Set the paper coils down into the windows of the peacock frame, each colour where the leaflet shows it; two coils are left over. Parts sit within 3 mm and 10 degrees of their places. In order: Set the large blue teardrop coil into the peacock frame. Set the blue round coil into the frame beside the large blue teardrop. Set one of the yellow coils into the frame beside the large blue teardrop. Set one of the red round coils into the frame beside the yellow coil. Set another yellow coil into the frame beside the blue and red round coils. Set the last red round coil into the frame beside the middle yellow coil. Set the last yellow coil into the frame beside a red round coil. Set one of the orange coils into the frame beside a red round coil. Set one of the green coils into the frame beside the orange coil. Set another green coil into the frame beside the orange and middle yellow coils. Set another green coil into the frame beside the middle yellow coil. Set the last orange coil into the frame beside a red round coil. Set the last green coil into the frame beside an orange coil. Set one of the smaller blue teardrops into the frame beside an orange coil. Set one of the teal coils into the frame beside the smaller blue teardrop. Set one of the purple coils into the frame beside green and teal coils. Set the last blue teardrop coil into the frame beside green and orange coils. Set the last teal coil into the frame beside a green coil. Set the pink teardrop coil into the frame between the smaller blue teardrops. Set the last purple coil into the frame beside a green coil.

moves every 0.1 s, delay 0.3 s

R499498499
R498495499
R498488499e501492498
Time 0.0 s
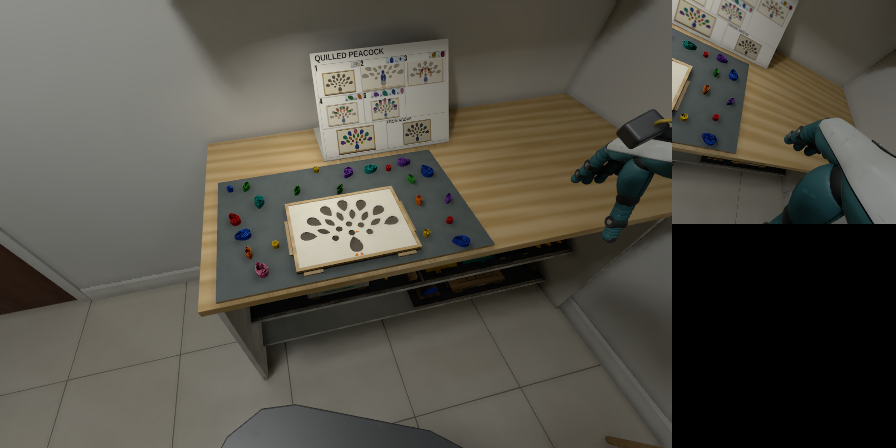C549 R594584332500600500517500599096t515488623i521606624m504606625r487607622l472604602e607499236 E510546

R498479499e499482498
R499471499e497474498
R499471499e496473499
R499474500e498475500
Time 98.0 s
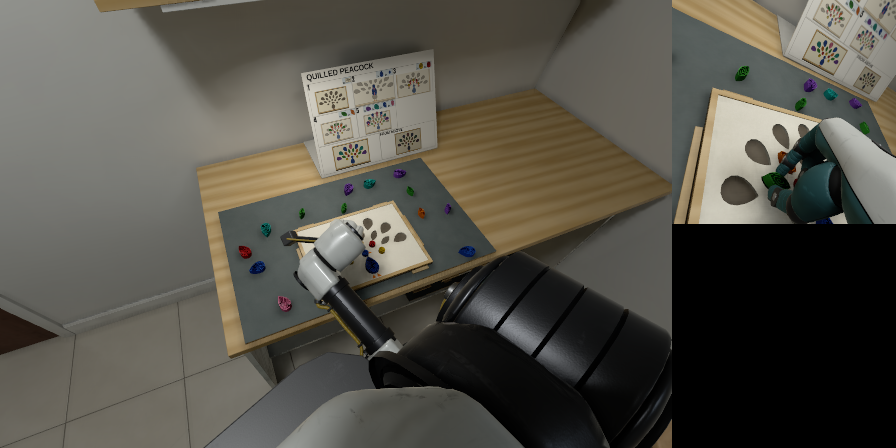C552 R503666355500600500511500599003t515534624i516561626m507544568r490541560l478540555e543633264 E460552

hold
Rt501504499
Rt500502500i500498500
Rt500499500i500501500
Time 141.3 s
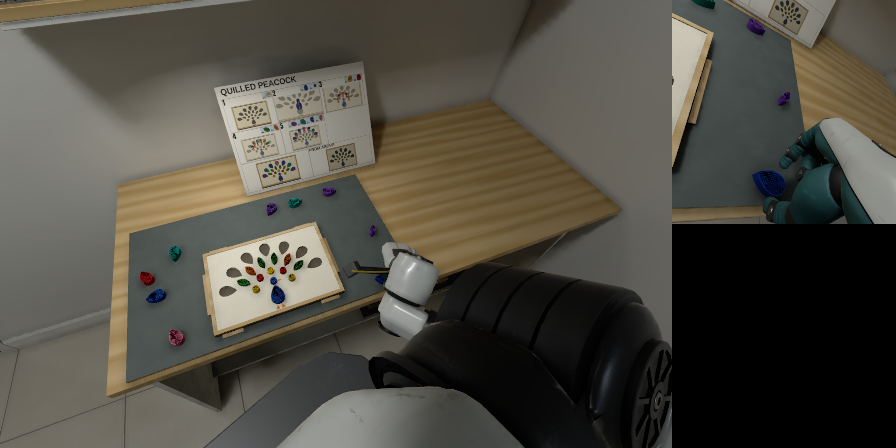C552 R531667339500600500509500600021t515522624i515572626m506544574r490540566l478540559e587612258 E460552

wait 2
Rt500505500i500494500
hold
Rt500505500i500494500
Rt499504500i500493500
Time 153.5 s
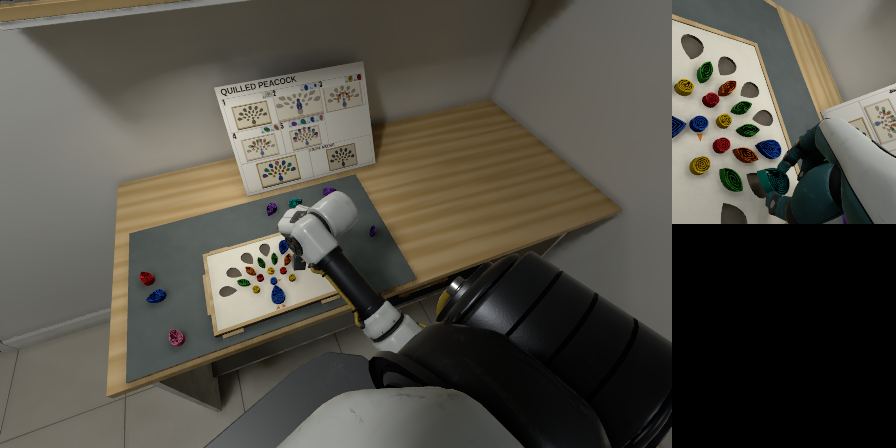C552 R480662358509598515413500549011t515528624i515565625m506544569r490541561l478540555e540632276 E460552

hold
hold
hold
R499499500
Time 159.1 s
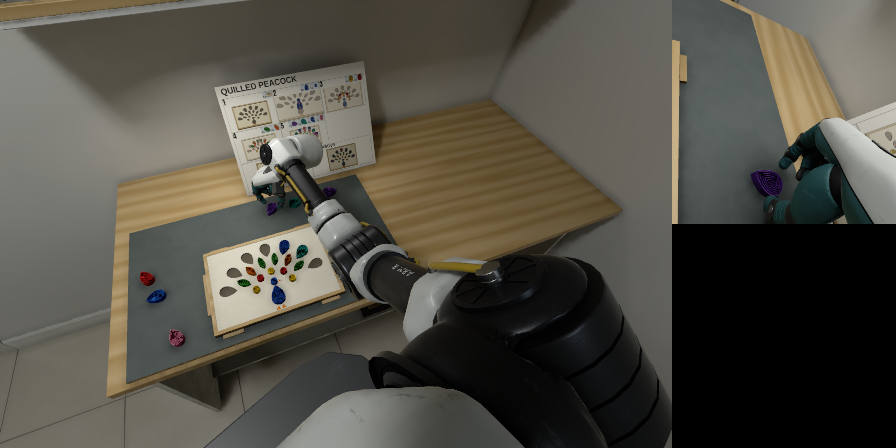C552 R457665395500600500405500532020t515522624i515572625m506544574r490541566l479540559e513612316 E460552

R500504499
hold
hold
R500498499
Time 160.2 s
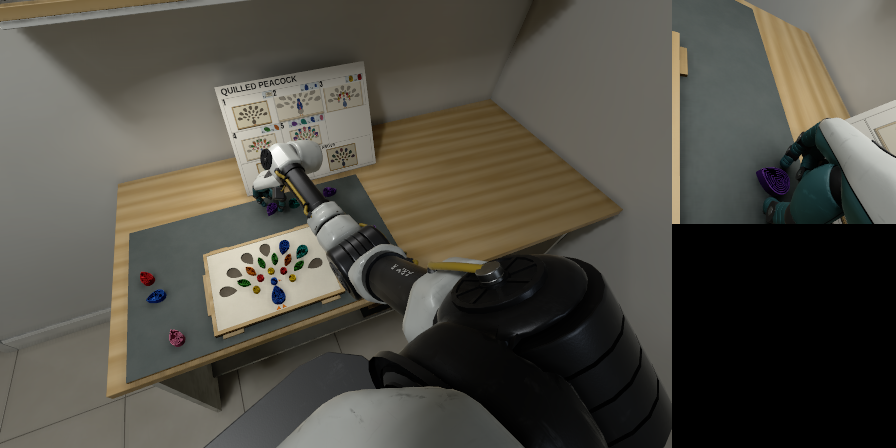C552 R457669394500600500406500533019t515524624i515571625m506544574r490541566l479540559e512612316 E460552

Ri500497500
Rt500504500i500496500
Rt500501500i500499500
Rt500503499i501497499m500500498r500500499l500500499
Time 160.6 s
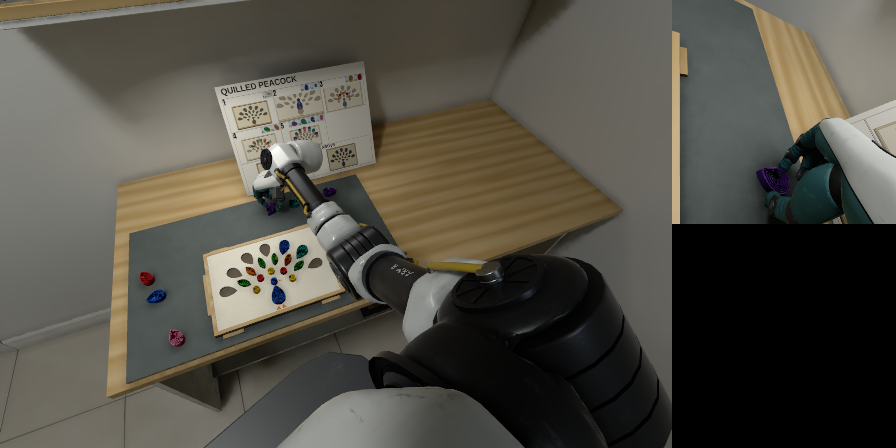C552 R457669394500600500406500533012t515529624i515568625m506544574r490541566l479540559e512612316 E460552

Rm500500497r500500497l500500498
R500494498t500505499i500495499m500500497
R500486498m500500497r500500497l500500498
R503479495500502500500m500500497l501500498
R508475489500504500500r500501498
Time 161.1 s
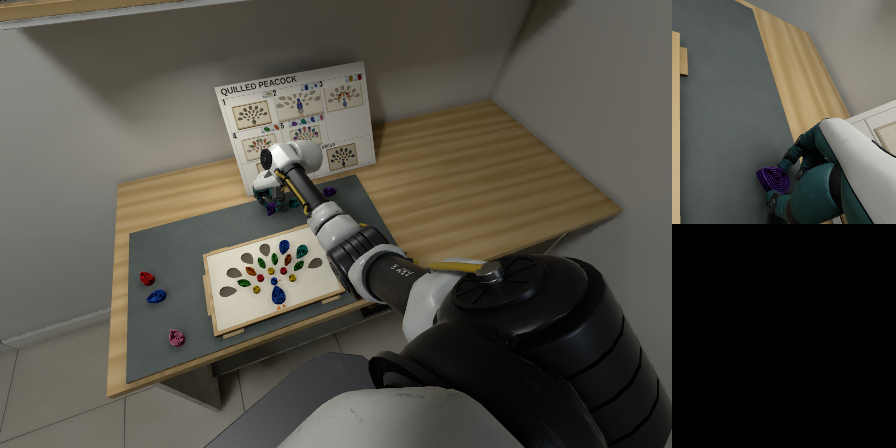C552 R457669394500600500406500533011t515529624i516567625m507544572r490541564l478540558e512612316 E460552

R516479478500508499500
R524486466500513499500
R532492455500517500500
R538494446500520500500
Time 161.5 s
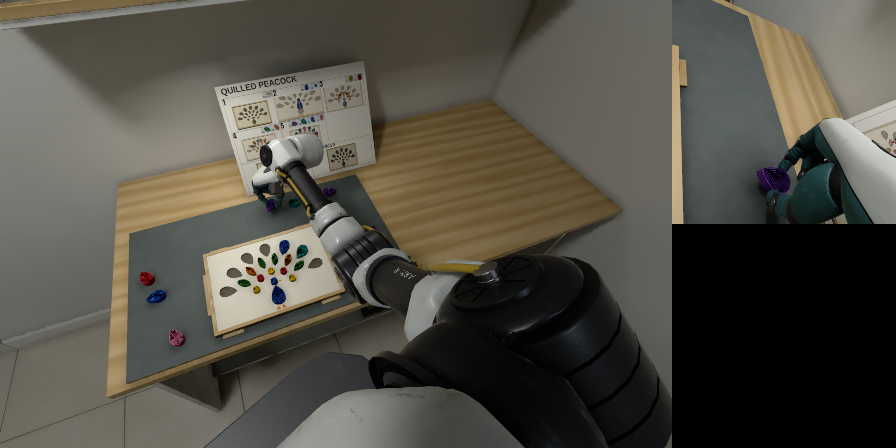C552 R459661392500600500407500536011t515530624i515567625m507544569r490541561l479540556e518617312 E460552

R542496440499522500500
R543498440499523500500
R540499445499522500500
R533501453499518500500
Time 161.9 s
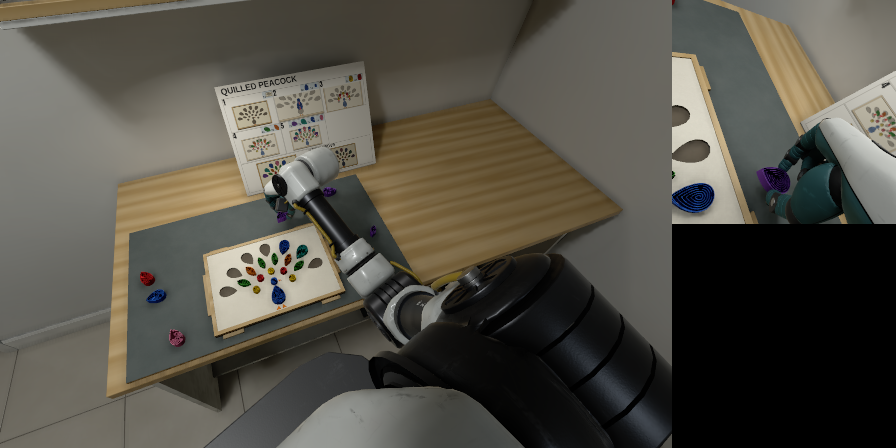C552 R472658374500600501418500557010t515530624i515567625m507544569r490541561l479540555e535629293 E460552

R524504464499514500500
R516511476500509499500
R509515487500505499500
R503515495
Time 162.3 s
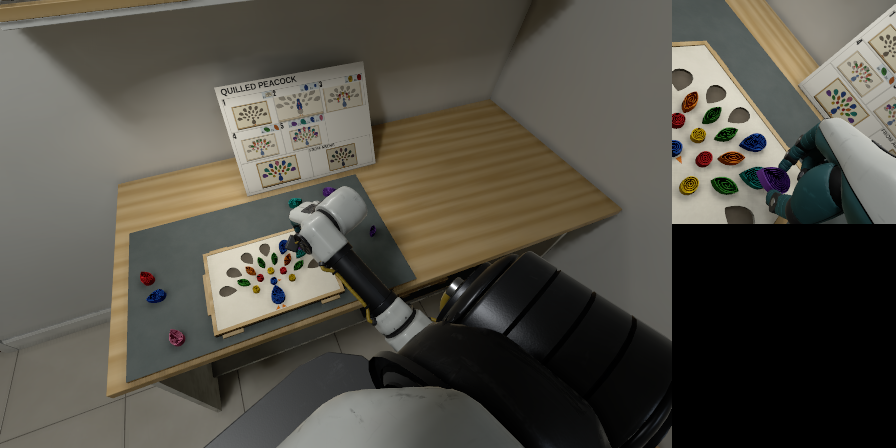C552 R486658355499600500436499577010t515530624i515567625m507544569r490541561l479540555e548632273 E460552

R500511498
R499506499
hold
hold
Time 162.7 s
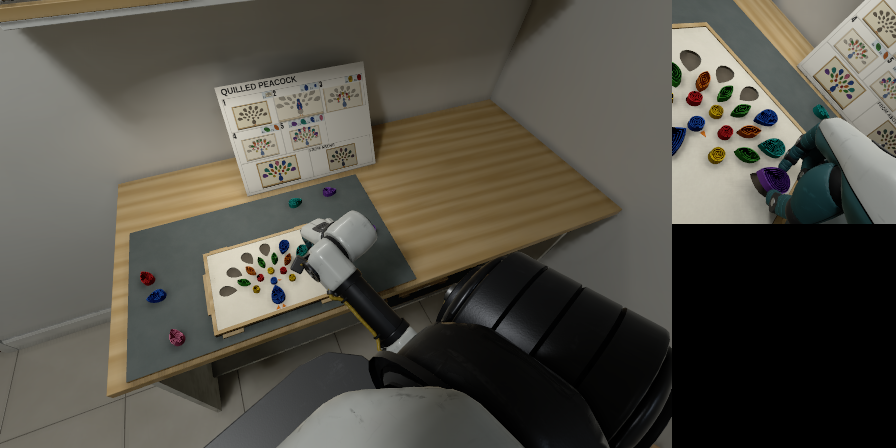C552 R490663350500600500442500581010t515530624i515567625m507544569r490541561l479540555e549632267 E460552

hold
hold
hold
R499498501
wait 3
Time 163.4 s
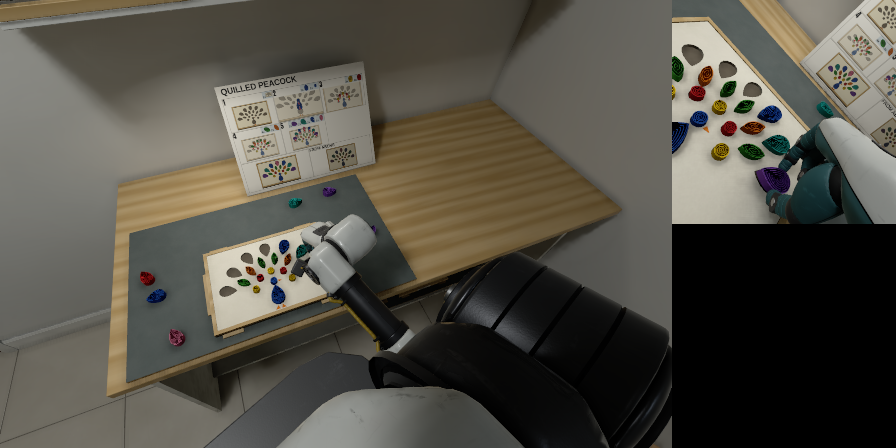C552 R490665350500600500441500581010t515530624i515567625m507544569r490541561l479540555e549632267 E460552

R498500500500501500500
R498501500500502500500
R498502499500502500500
R499502499
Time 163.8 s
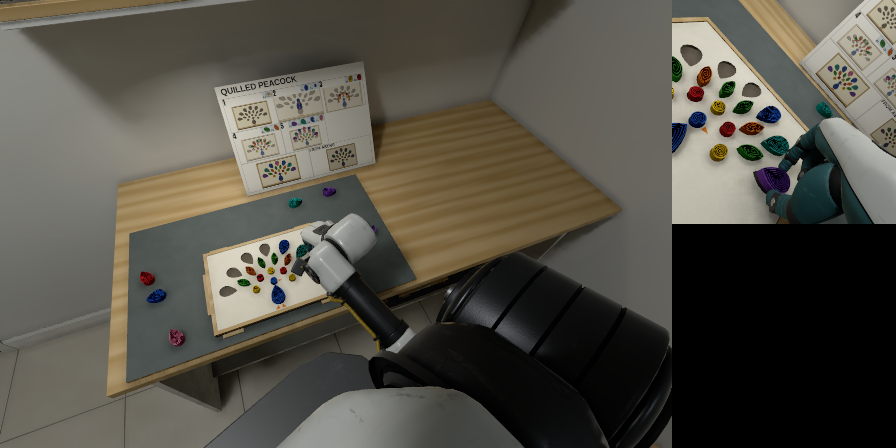C552 R490665350500600500442500581010t515530624i515567625m507544569r490541561l479540555e549632267 E460552

R500502499
R500503500
R500503500
R499502500
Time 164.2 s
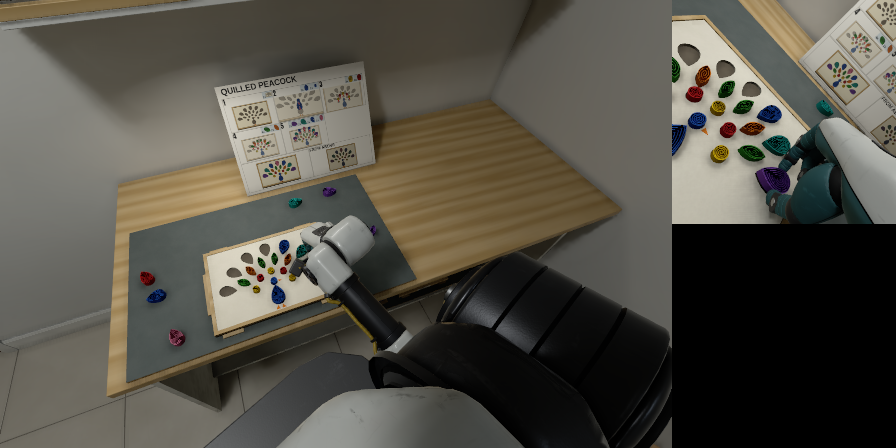C552 R489666350500600500443500582010t515530624i515567625m507544569r490541561l479540555e548632266 E460552

hold
hold
Rt500503500i500498500
Rt500501500i500499500
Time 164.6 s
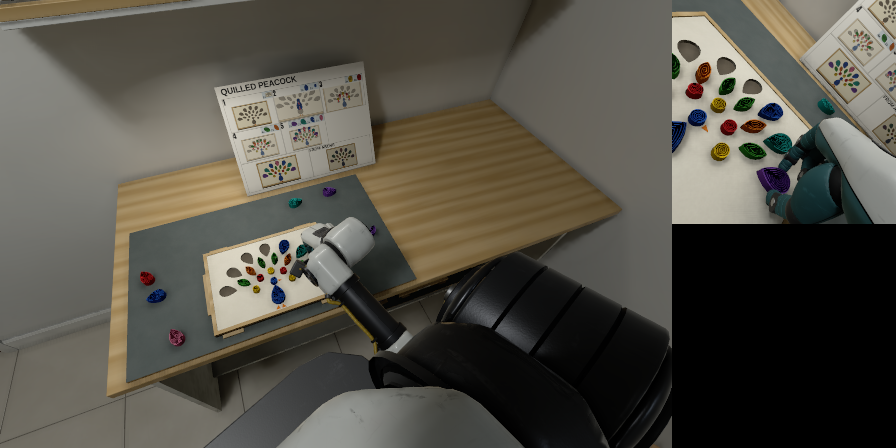C552 R490667350500600500443500582011t515530624i515567625m507544569r490541561l479540555e548632266 E460552

Rt500498500i500502500
Rt500496500i500504500
R499500499i500503500
hold
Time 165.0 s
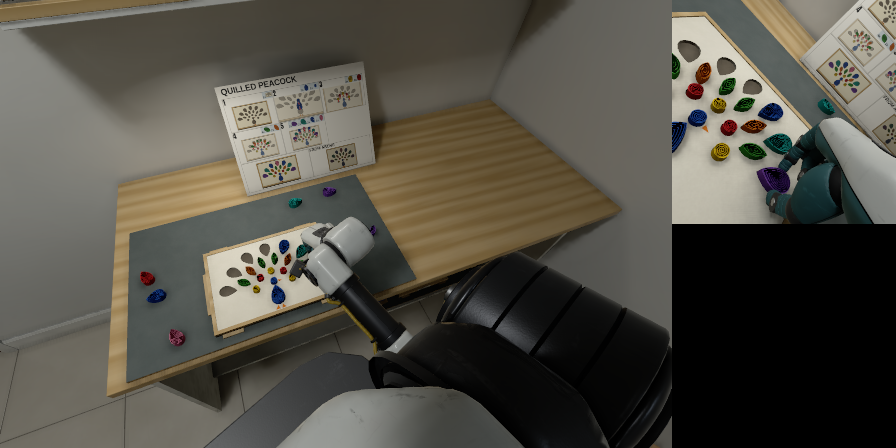C552 R489667350500600500443500582011t515529625i515568625m507544569r490541561l479540555e548632266 E460552

Rt500497500
Ri500501500
R499497499
R499489499t501497500
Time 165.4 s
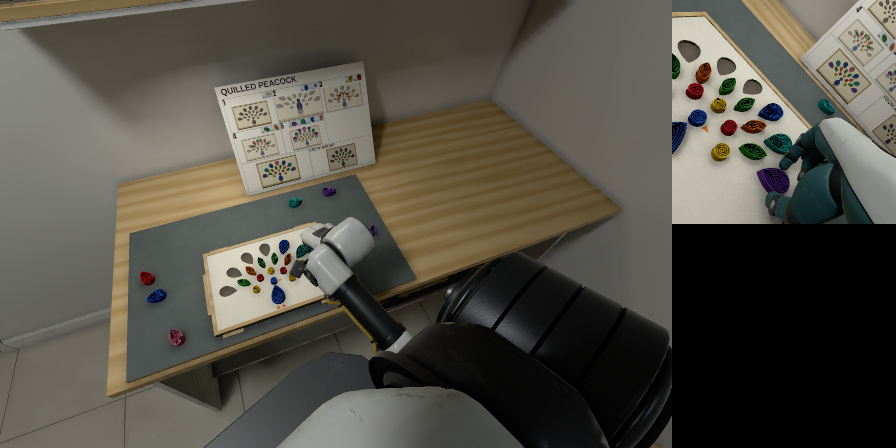C552 R489667350500600500443500582015t515527624i515570625m507544569r490541561l479540555e548632266 E460552

R499481500t501497500m500500501r500500501
R499475500t500498500i500499500m500500502r500500502l500500502
R499475500m500499503r500499503
R499479500m500499503r500499503l500499502
R499485500m500500502r500499503l500500502
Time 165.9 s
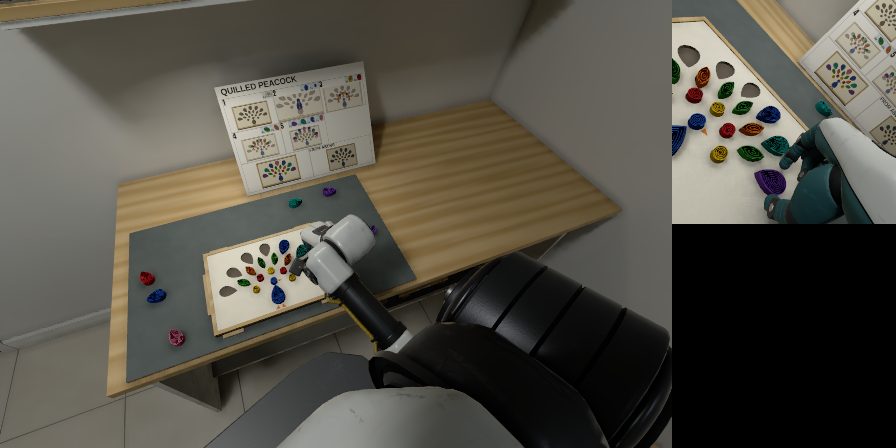C552 R489662350500600500443500582018t515524624i515571625m507544569r490541561l479540555e548632267 E460552

Rm500500502r500500502l500500502
Rm500501502
hold
hold
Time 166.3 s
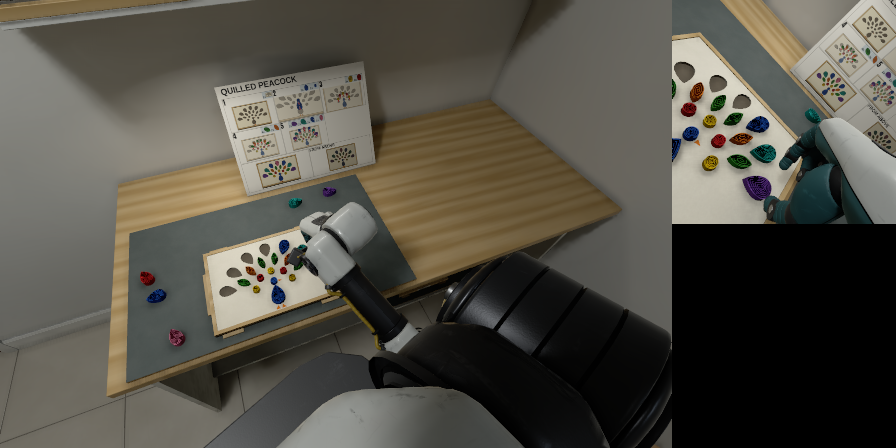C552 R490655350500600500443500582018t515523624i515570625m507543572r490540565l479539558e548632269 E460552

B499500502
B496501511
B490502525
B484504540
B479505553
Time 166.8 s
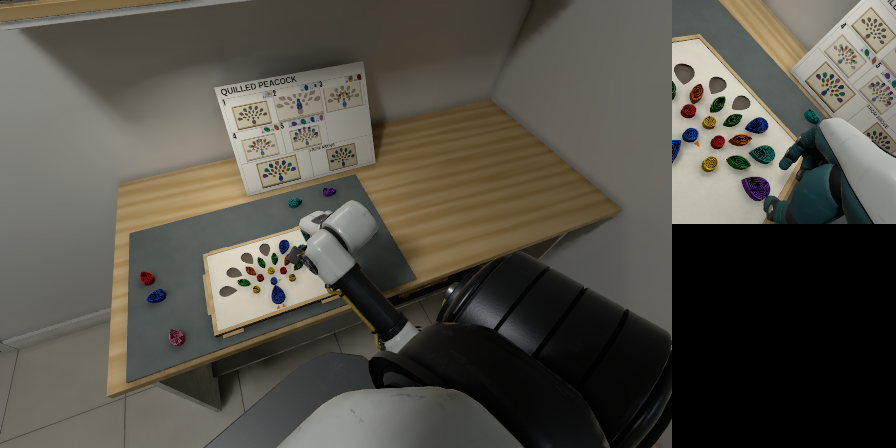C552 R490655350500600500443500582019t515523624i515570625m507543574r490540566l478539559e548632269 E460552

B474505564
B471505572
B470506575
B469506577
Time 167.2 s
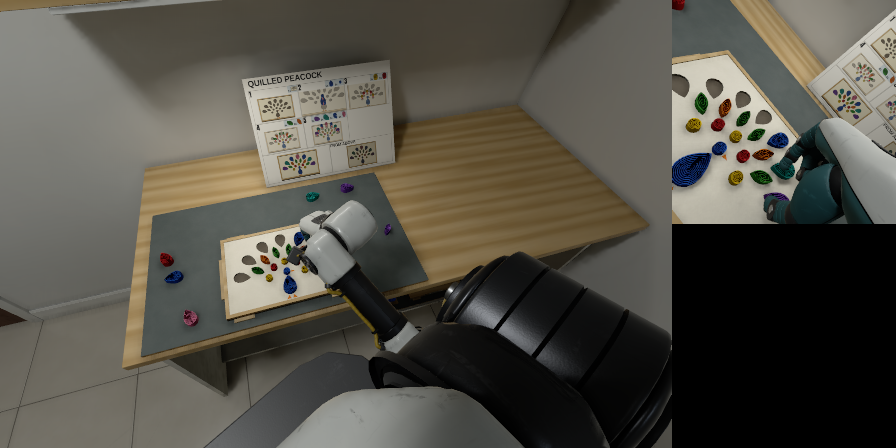C552 R490655350500600500443500582019t515523624i515570625m507543574r490540566l478539559e548632269 E460552

B470506574
B473505568
B477505558
B482504546
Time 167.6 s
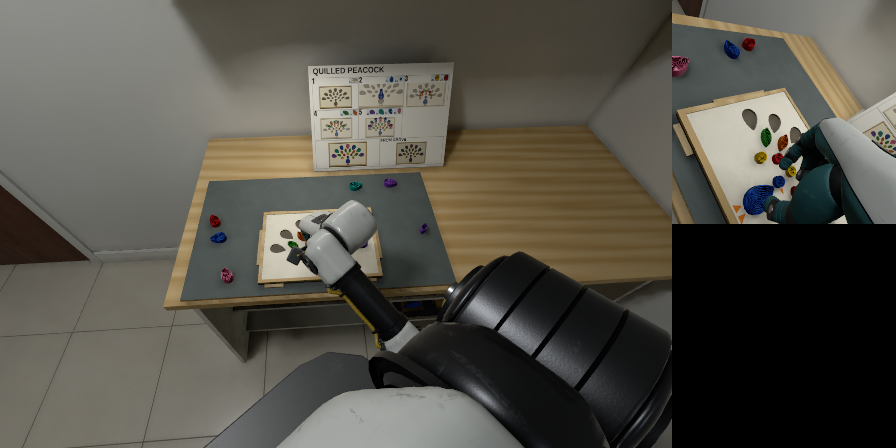C552 R490655350500600500443500582019t515523624i515570625m507543574r490540566l478539559e548632269 E460552

B487503532
B493501517
hold
hold
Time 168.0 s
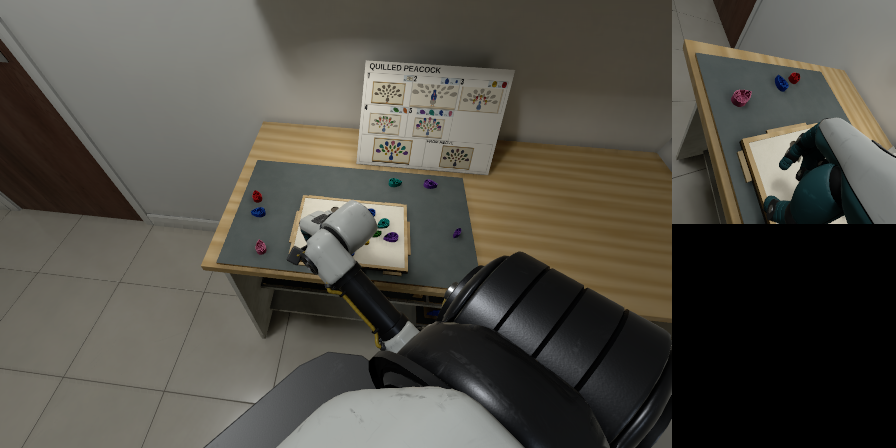C552 R489655351500600500443500582019t515523624i515570625m507543574r490540566l478539559e548632270 E460552

hold
hold
hold
R495499504500502500500t500498500i500502500
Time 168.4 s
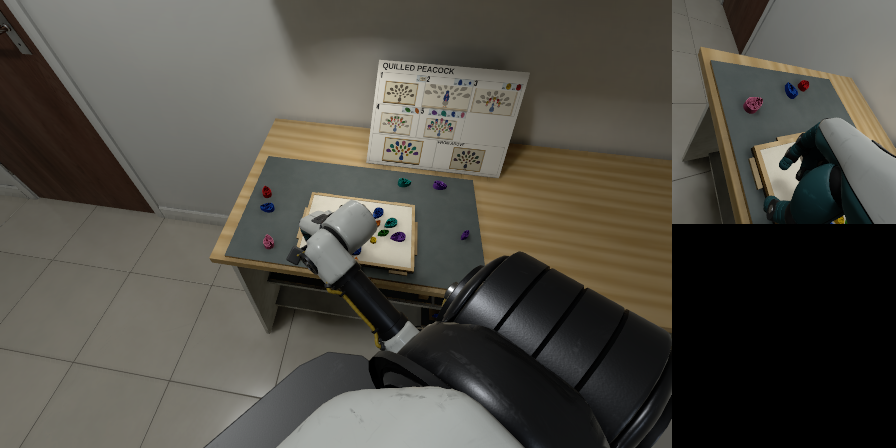C552 R489655350500600500443500582019t515523624i515570625m507543574r490540566l478539559e548632269 E460552

R489501512500505500500
R480504524500509500500
R473506533500512500500
R466505541500515500500
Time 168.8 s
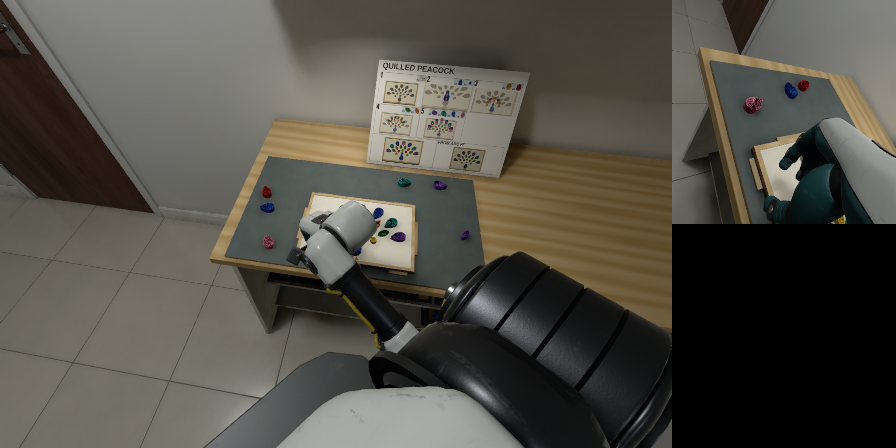C552 R488655351500600500444500583020t515522624i515571625m507543574r490540566l478539559e544632271 E460552

R463504545500517500500
R462501547501517499500
R462499548501517499500
R462498547501517500500
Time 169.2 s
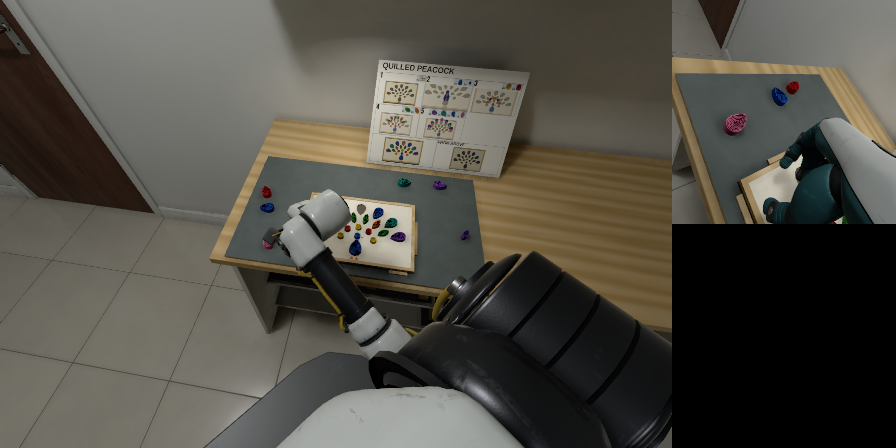C552 R478658365500600499459500591021t515521624i515572625m507544574r490540566l478539559e526632280 E460552

R465499544501517500500
R470502537501515500500
R476506529501512500500
R484512518501508500500
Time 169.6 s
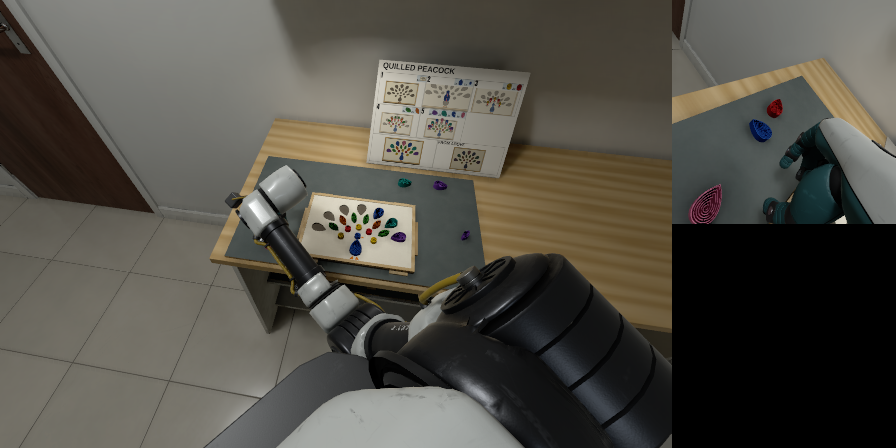C552 R463659383500600499481501598021t515521624i515572625m507544574r490540566l478539559e507624294 E460552

R491515511
R497511504501502500500
R500504501
hold
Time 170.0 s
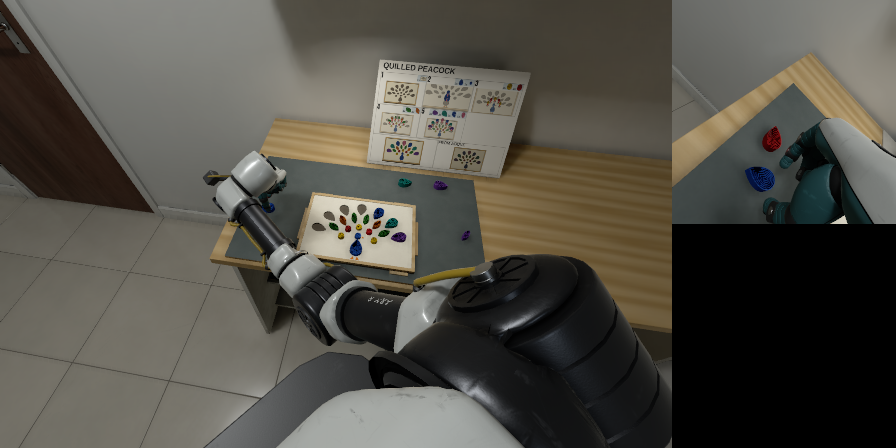C552 R455662394501600499496501600021t515521624i515572625m507544574r490540566l478539559e498617302 E460552

hold
hold
hold
hold
hold
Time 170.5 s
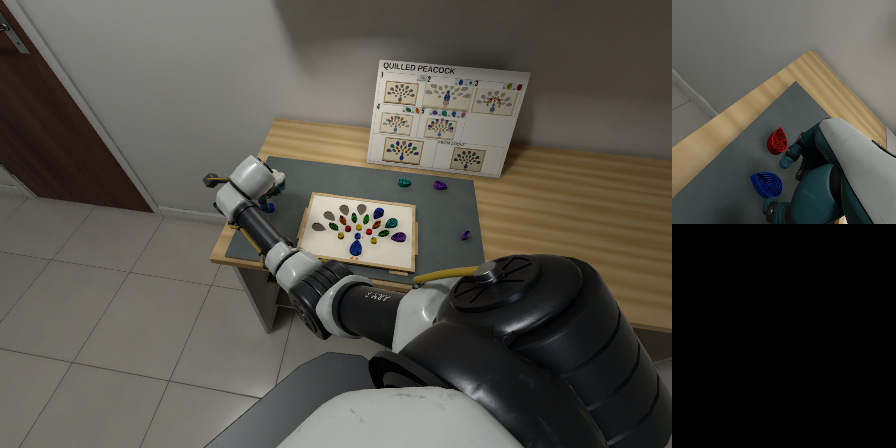C552 R454665395500600500497500600021t515521624i515572625m507544574r490540566l478539559e498616302 E460552

hold
R501498498500501500500
R501500497500502500500
R500504497
R499508498500501500500
R500508499
R500505499
hold
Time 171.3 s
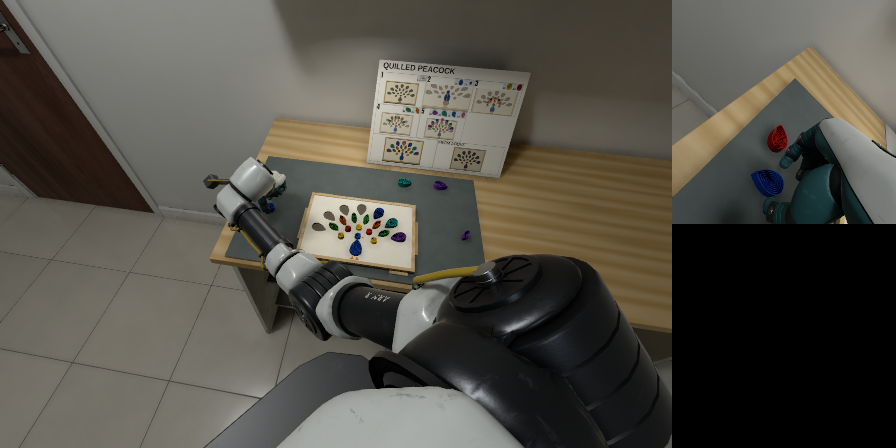C552 R455667394500600500499500600021t515521624i515572625m507544574r490540566l478539559e498616302 E460552

hold
hold
Rt500505500i500495500
hold
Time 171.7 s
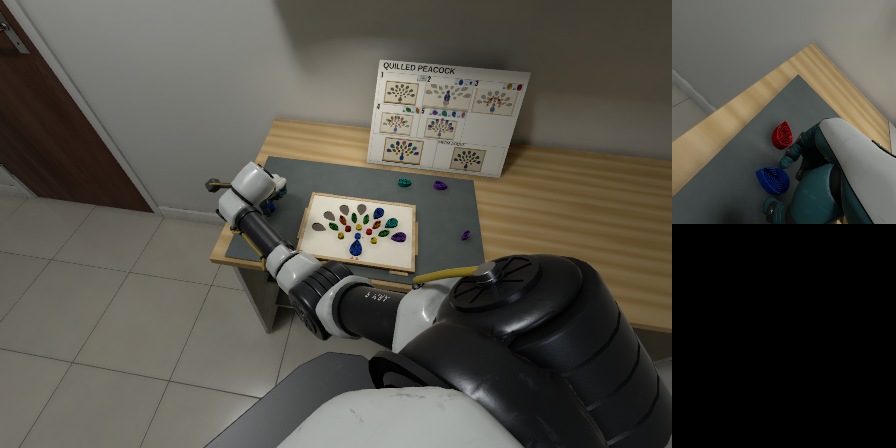C552 R455668395500600500499500600021t515521624i515572625m507544574r490540566l478539559e498616302 E460552

Rt500505500
Rt500504500i500495500
Rt500504500i500495500
Rt500504500i500495500
Rt500502499i500497499
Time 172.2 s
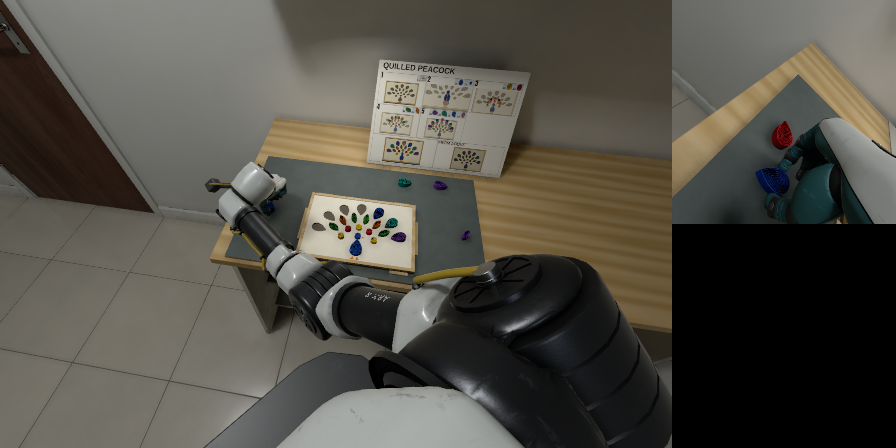C552 R455668394500600500499500600013t515527624i515567625m507544574r490540566l478539559e498616302 E460552

Rt500504499i501496499m500500498r500500498l501500498
R500497499t500506499i501494499m500500497r500500497
R500490499m500500497l500500497
R500482499m500500497r500500497
R504477498501496500500
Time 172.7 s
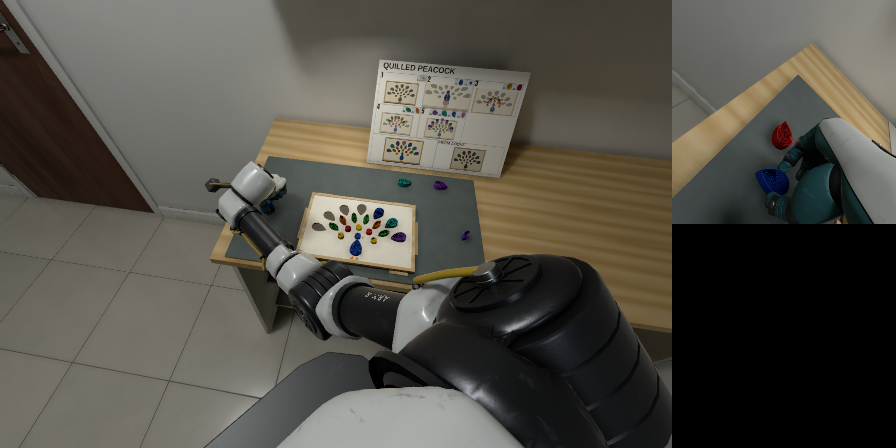C552 R455668394500600500499500600012t515528624i515565625m507544573r490540565l479539558e498616302 E460552

R510477498500490500500
R521483498500481500500m500500498r500501499l501501499
R528489499500473500500
R536494499500466500500
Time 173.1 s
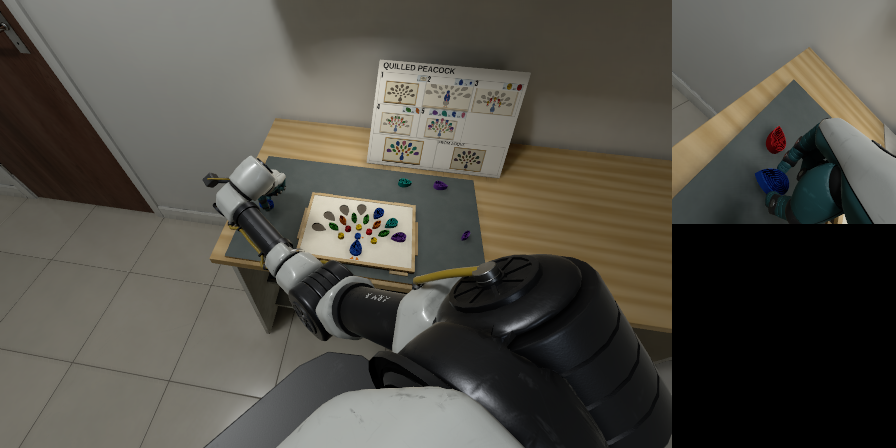C552 R455662394500600500496500600011t515528625i515565626m507544570r490540562l478539556e500618301 E460552

R538494499500462500500
R540495498500460500500
R540496497500459500500
R540496498499460500500
